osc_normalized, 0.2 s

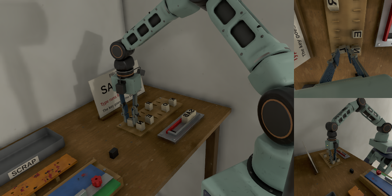R 592 127 885, 0 0 -100, -80 -60 0, 27. Base. Camera -201 408 1400, 81 -37 -46, -45 -89 -7

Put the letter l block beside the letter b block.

[-0.001, 0.000, 0.042, 0.000, 0.000, 0.000, 1.00, 0.000, 0.000, 0.000]
